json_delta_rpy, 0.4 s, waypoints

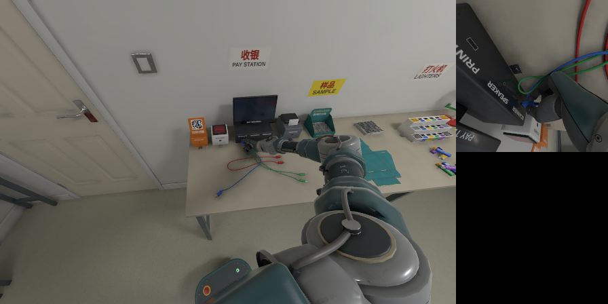R 640 -413 862, 96 25 -10, -12 6 -99, 0, tips 12 39 124, 16 57 126, 7 45 62, -10 43 56, -22 42 51. Base. Head -27 51. Camera 121 -40 1541, 56 -28 -78, -45 -89 0

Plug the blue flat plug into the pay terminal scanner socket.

{"arm": {"position": {"x": 1.2, "y": -0.3, "z": 0.9}, "rotation": {"roll": -1.3, "pitch": -0.6, "yaw": -6.7}, "thumb": {"thumb_x": 4.1, "thumb_y": 9.9, "thumb_z": -3.0}, "index": {"index_x": 2.0, "index_y": -10.9, "index_z": -4.0}, "middle": {"middle_x": -0.1, "middle_y": 0.0, "middle_z": 0.7}, "ring": {"ring_x": -0.4, "ring_y": -0.5, "ring_z": -0.1}, "little": {"little_x": 0.5, "little_y": -0.3, "little_z": 0.8}}, "base": {"forward": -0.1, "left": 0.0, "turn_left": 0.0}}
